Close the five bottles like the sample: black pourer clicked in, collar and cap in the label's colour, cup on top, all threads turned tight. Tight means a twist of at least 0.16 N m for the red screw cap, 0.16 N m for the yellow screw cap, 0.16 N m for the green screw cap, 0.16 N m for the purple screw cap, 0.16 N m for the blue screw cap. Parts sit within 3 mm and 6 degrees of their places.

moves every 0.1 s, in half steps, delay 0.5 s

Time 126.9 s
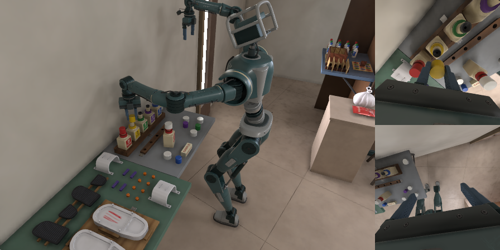C536 R499643689499600500543500590110e572607687 L419709548500600501595500532032e481659506

L500504500
hold
hold
hold
L500504500
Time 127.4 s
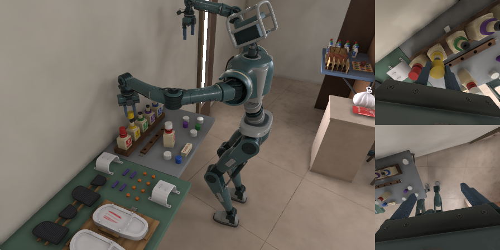C536 R499642689499600500543500590110e572607687 L418710550500600502593500536032e480659508

L502508500
L502510500498498500500
L500512500
L500512500500500500500e500496502
L500512500
L500510500
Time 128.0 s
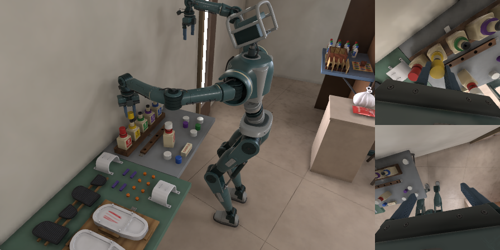C536 R500643689499600500543500590110e572607687 L418711550500600502593500536032e480660508

L500512500
L500512500
L500510500
L500510500
L500510500
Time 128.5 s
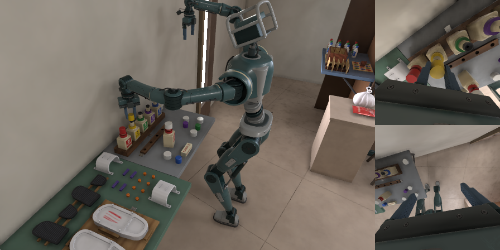C536 R500642689499600500543500590110e572607687 L418714550499600501593500537032e480660508

L500512500
L500512500
L500512500
L500510500
L500510500
